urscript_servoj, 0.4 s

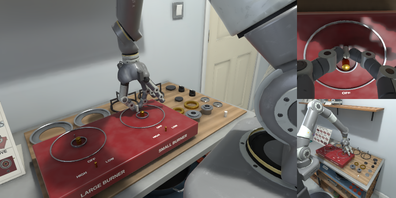R joints -8 34 -27 107 5 50 62, 569 -134 935, 0 -4 -100, -23 -97 4, 6, tips 0 -16 175, 30 103 173, 0 13 178, -30 101 174. Torso joints 780. Base. Camera 47 322 1289, 64 -64 -43, -73 -68 -6
servoj([-0.1380, 0.5853, -0.4675, 1.8742, 0.0888, 0.8729, 1.0800])
rq_move(245)
set_thumb([0.000, -0.016, 0.175])
set_index([0.030, 0.103, 0.173])
set_middle([0.000, 0.013, 0.178])
set_ring([-0.030, 0.101, 0.174])
set_torso([0.780])
set_base([0.000, 0.000, 0.0000])

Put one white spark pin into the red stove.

servoj([-0.1319, 0.6011, -0.4607, 1.8736, 0.1019, 0.8577, 1.0788])
rq_move(255)
set_thumb([0.000, -0.003, 0.170])
set_index([0.030, 0.108, 0.170])
set_middle([0.000, -0.007, 0.168])
